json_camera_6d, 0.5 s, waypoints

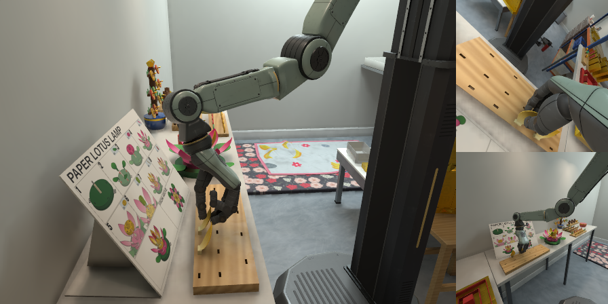R -44 146 804, -27 94 20, 96 25 15, 8, tips 19 43 149, 31 69 150, 8 70 150, -14 48 80. Base. Camera 517, 0 -92 -38
{"arm": {"position": [-0.044, 0.146, 0.804], "rotation": [-0.094, -0.229, 0.969, 0.957, 0.247, 0.151], "gripper": 0.008, "thumb": [0.019, 0.043, 0.149], "index": [0.031, 0.069, 0.150], "middle": [0.008, 0.070, 0.150], "ring": [-0.014, 0.048, 0.080]}, "base": [0.000, 0.000, 0.000]}

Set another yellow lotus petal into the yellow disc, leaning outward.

{"arm": {"position": [-0.045, 0.153, 0.807], "rotation": [-0.094, -0.226, 0.970, 0.956, 0.250, 0.151], "gripper": 0.000, "thumb": [0.020, 0.050, 0.147], "index": [0.030, 0.062, 0.149], "middle": [0.008, 0.064, 0.149], "ring": [-0.014, 0.048, 0.079]}, "base": [0.000, 0.000, 0.000]}
